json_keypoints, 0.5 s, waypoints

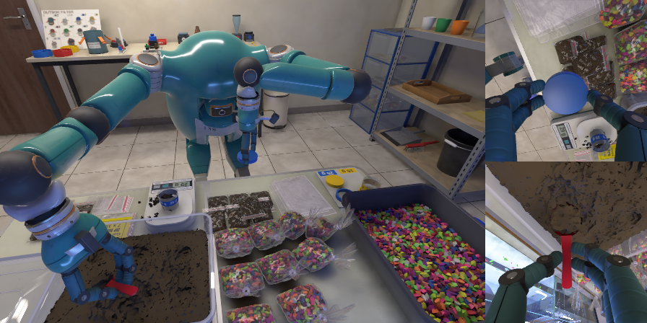R 730 -289 153, 14 28 -95, -81 58 5, 8, tips 0 -12 144, 12 13 147, -12 13 146. L 406 33 172, 0 0 -100, 92 -38 0, 53, tips 0 35 146, 12 -35 147, -12 -35 147. Base. Camera 1019 -132 576, -80 19 -56, 24 97 -1
{"right": {"points": [713.0, -322.6, 267.0, 741.5, -297.2, 152.3, 718.6, -280.7, 153.8], "thumb": [0.0, -12.4, 143.9], "index": [11.5, 13.4, 147.0], "middle": [-11.5, 12.5, 145.6]}, "left": {"points": [406.0, 33.0, 291.9, 440.3, 18.7, 172.1, 372.7, 46.8, 171.7], "thumb": [0.0, 35.4, 145.6], "index": [11.5, -34.7, 146.9], "middle": [-11.5, -35.2, 146.7]}, "base": [0.0, 0.0, 0.000]}

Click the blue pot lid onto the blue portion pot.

{"right": {"points": [660.4, -396.3, 245.2, 721.2, -322.4, 172.2, 705.1, -310.5, 173.5], "thumb": [0.0, 10.5, 131.3], "index": [11.5, -4.2, 139.7], "middle": [-11.5, -9.1, 135.0]}, "left": {"points": [406.0, 32.9, 291.9, 433.5, 21.5, 172.0, 379.6, 43.9, 171.8], "thumb": [0.0, 20.9, 142.8], "index": [11.5, -24.5, 145.1], "middle": [-11.5, -23.9, 145.2]}, "base": [-0.1, 0.1, 0.000]}
